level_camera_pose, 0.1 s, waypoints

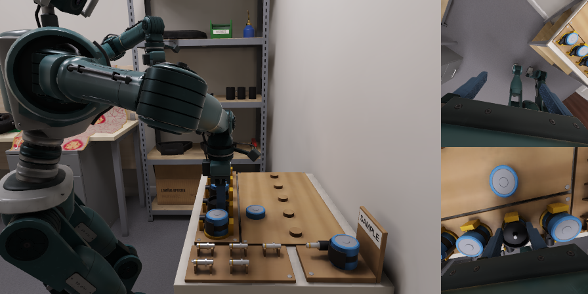R -4 349 698, 0 100 0, -1 0 -100, 48. L -234 86 1123, 0 100 0, 39 0 -92, 110. Base. Camera 387, -1 28 96, 100 2 0
R499587425500600500499500400048 L442521531500600500539500408110 B500500500

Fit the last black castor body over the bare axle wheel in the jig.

R499587425499600500497500400058
